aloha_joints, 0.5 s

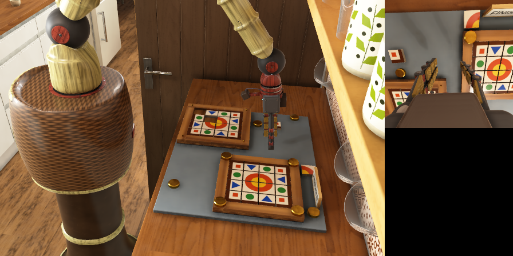R joints 8 31 36 77 0 29 2, 675 -85 84, 11 -2 -99, -16 -99 0, 66. Torso joints 417. Base. Camera 385 -1160 843, 2 83 -55, 100 -2 0
[0.133, 0.547, 0.633, 1.339, -0.002, 0.510, 0.031, 0.50, 0.417, 0.000, 0.000, 0.000]

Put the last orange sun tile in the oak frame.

[0.213, 0.725, 0.552, 1.128, 0.012, 0.525, -0.077, 0.50, 0.417, 0.000, 0.000, 0.000]
